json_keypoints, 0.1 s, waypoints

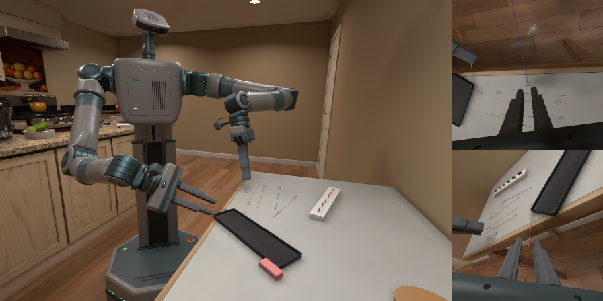R 655 179 -2, 1 88 -48, 53 -41 -74, 24. L 572 323 51, 32 6 -94, -82 52 -25, 15. Camera 1265 58 304, -94 26 -22, 26 97 2
{"right": {"points": [653.8, 73.9, 55.2, 643.3, 188.1, 13.7, 666.5, 170.2, -18.6]}, "left": {"points": [533.2, 316.1, 164.6, 557.8, 331.8, 46.9, 586.5, 313.6, 55.7]}}

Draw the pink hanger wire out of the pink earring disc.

{"right": {"points": [653.2, 76.6, 53.8, 643.3, 190.7, 11.9, 666.6, 172.6, -20.2]}, "left": {"points": [532.9, 315.5, 164.8, 557.5, 331.3, 47.1, 586.2, 313.1, 55.9]}}
